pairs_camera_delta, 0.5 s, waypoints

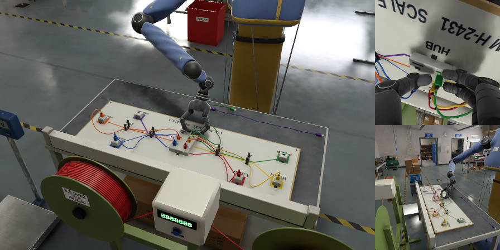R 25 40 1702, -26 95 16, 97 26 0, 21, tips 0 -23 159, 15 18 158, -15 23 160. Base. Camera 1184, 0 -76 -64

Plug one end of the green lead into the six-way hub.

position x=+2 y=-7 z=+0 rotation rx=+0.0 ry=+0.0 rz=+0.1 grip=+5 thumb thumb_x=+0 thumb_y=+0 thumb_z=+0 index index_x=+0 index_y=+11 index_z=+6 middle middle_x=+0 middle_y=-1 middle_z=+0 | base forward=+0 left=+0 turn_left=+0.0
